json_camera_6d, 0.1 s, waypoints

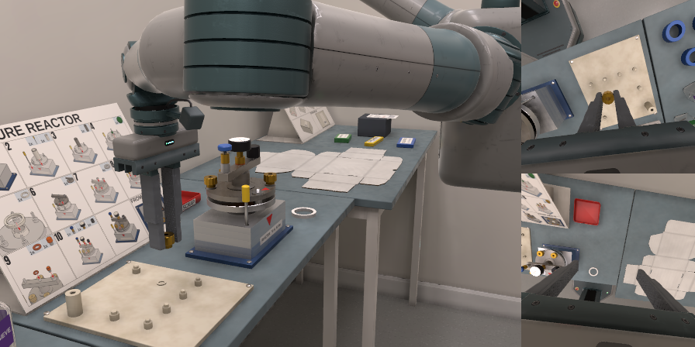R -28 -291 1228, 2 96 27, 41 -25 87, 128. L -146 98 798, 3 96 28, -57 24 -78, 24. Base. Camera 414, -2 -96 -27
{"right": {"position": [-0.028, -0.291, 1.228], "rotation": [-0.910, -0.093, 0.404, 0.414, -0.251, 0.875], "gripper": 0.128}, "left": {"position": [-0.146, 0.098, 0.798], "rotation": [0.818, 0.138, -0.558, -0.574, 0.242, -0.782], "gripper": 0.024}, "base": [0.000, 0.000, 0.000]}

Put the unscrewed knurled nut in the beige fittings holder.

{"right": {"position": [-0.028, -0.292, 1.228], "rotation": [-0.910, -0.093, 0.404, 0.414, -0.250, 0.875], "gripper": 0.128}, "left": {"position": [-0.185, 0.155, 0.783], "rotation": [0.558, 0.213, -0.802, -0.830, 0.163, -0.534], "gripper": 0.000}, "base": [0.000, 0.000, 0.001]}
